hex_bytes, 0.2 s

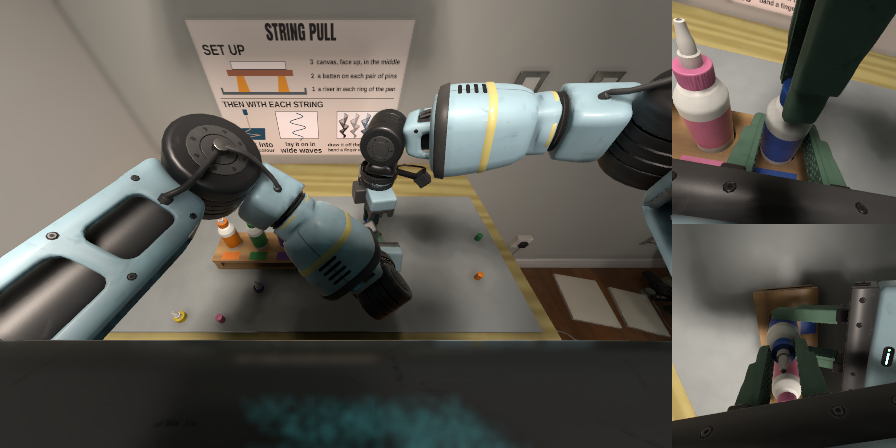R 79 401 340, -1 100 0, 15 0 -99, 24. L 80 457 338, 0 46 89, 100 1 -1, 38. Base. Head 0 50. Camera 1410, 0 77 64, 100 0 0

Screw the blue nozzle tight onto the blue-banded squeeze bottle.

7FF7FA7E78108017FCD4E800800800800800800B2E800800800800800
